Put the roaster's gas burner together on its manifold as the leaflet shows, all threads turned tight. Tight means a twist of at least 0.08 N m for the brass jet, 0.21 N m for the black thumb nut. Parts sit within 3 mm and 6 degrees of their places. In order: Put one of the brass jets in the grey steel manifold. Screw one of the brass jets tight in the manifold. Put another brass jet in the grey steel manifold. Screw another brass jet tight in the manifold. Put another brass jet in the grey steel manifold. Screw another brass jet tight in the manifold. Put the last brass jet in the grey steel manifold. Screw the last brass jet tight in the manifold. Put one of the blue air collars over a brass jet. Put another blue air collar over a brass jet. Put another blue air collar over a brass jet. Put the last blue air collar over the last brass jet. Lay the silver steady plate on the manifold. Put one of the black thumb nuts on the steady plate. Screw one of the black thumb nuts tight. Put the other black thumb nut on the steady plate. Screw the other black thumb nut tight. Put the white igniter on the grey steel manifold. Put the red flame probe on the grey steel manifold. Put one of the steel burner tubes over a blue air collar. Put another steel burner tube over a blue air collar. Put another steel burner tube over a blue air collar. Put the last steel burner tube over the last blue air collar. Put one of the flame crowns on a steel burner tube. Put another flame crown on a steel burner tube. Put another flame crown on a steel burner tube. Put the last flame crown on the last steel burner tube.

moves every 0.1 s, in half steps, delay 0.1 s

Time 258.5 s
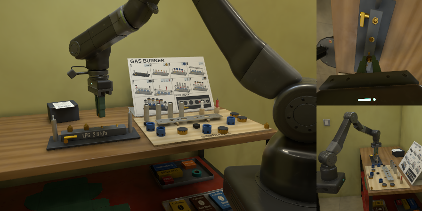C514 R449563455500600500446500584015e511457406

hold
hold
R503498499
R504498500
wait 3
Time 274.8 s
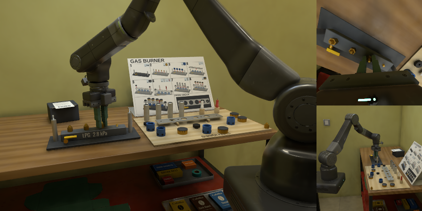C514 R449573455500600500569500572015e507461407

R501498498500606500500
R501498498500606500500
R501498498502604501500
R501500498502604501500
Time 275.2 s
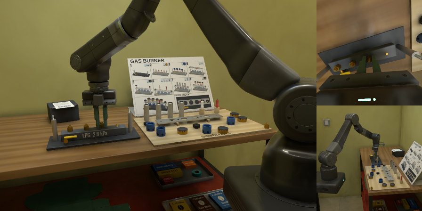C514 R449573455500600500600500500015e507461407

R501500498500606500500
R501500498499606502500
R501500498500606500500
R501500498500606500500
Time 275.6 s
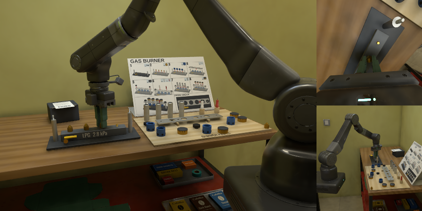C514 R449573455500600500570500428015e507461407

R501500498502606501500
R501500498502606501500
R501498498500598500512
R501498498500560500500
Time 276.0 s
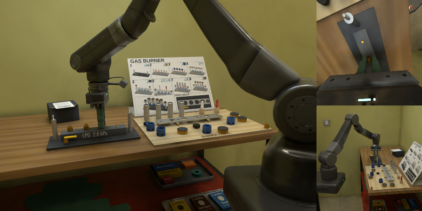C514 R449573455500600500497500400015e507461407

R501498498502520501500
hold
hold
hold
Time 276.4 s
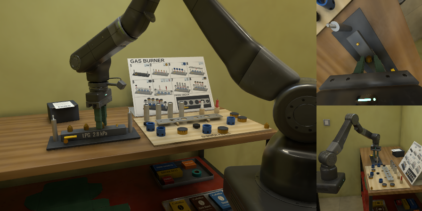C514 R448573455500600500479500402027e507461407

R503498499500494500500
R503498499500456500500
R503500499500416500500
R503500499500398500500
R503498499500394500500
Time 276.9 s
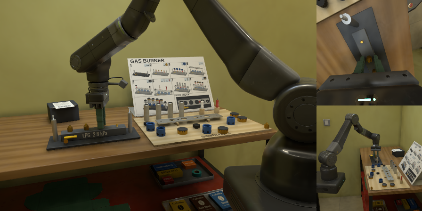C514 R449573455500600500512500401027e507461407

R501498498500394500500
R501498498500394500500
R500498500500394500500
R502498501500394500500
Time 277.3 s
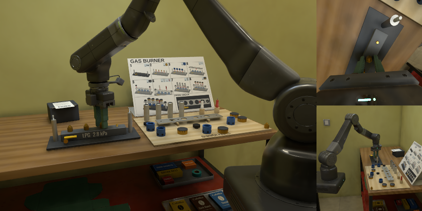C514 R449573455500600500586500449027e507461407

R503498499500396500500
R504498498500396500500
R501498498500394500500
R501498498500394500500
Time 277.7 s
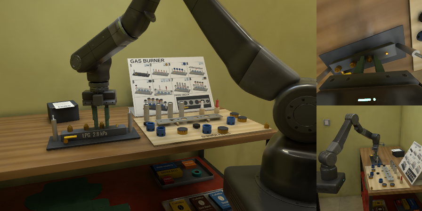C514 R449573455500600500597500526027e507460407

R501498498500394500500
R503498499500394500500
R503498499500394500500
R501498498500396500500
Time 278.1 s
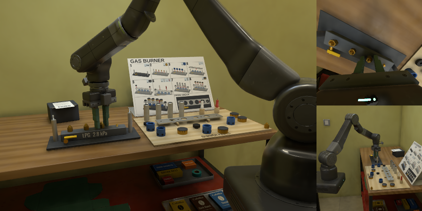C514 R449573455500600500548500588027e507460407

R501498498500396500500
R501500498500394500500
R503500499502394501500
R503498499502394501500
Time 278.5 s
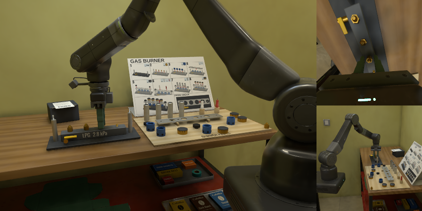C514 R449573455500600499480500598027e507461407

R503496499500394500500
R501498498500394500500
R501500498500396500500
R501498498502396501500
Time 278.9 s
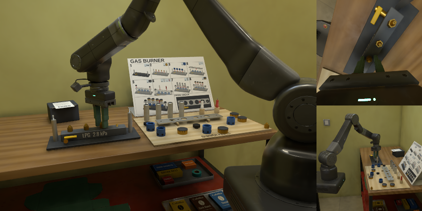C514 R449573455500600500415500553027e507461407

R503498499502394501500
R503498499500402500500
R501498498500440500500
R501498498500478500500
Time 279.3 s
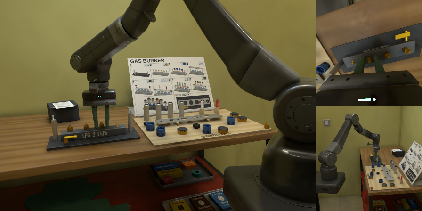C514 R449573455500600500404500473027e507461407

hold
R503498499500502500482
hold
hold
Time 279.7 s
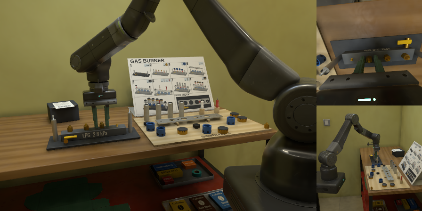C514 R449573455500600500405500469027e507461407

hold
hold
hold
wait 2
R501498498500542500500
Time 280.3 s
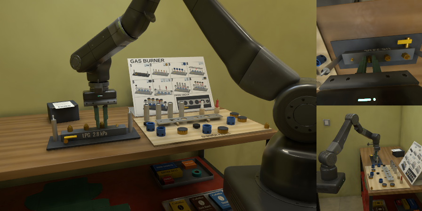C514 R449573455500600500405500469015e507461407

R501498498500586500500
R501498498502600501500
R501498498502602501500
R501498498500602500500
